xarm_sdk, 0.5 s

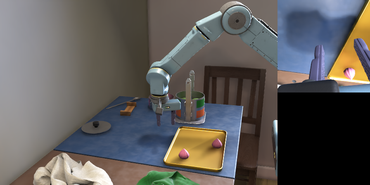R 606 146 71, 0 0 -100, -89 -46 0, 45. Camera 290 1201 566, 34 -89 -32, -94 -34 -4
arm.set_servo_cartesian([605.8, 145.5, 70.7, -179.9, 0.0, -62.4])
arm.set_gripper_position(534)

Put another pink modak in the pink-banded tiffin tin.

arm.set_servo_cartesian([536.9, 243.3, 65.2, -180.0, 0.0, -61.8])
